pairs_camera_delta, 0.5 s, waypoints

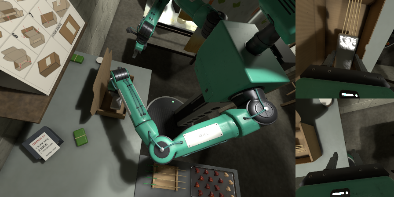R -90 -312 964, -40 37 84, 13 -89 45, 46. L -178 -17 840, -23 41 88, 97 22 14, 60. Base. Camera 876, 23 -41 -88

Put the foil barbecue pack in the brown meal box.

R: position x=+0 y=+1 z=-1 rotation rx=+0.1 ry=+0.0 rz=+0.0 | L: position x=-12 y=+19 z=+48 rotation rx=+0.3 ry=-0.1 rz=+0.1 grip=-4
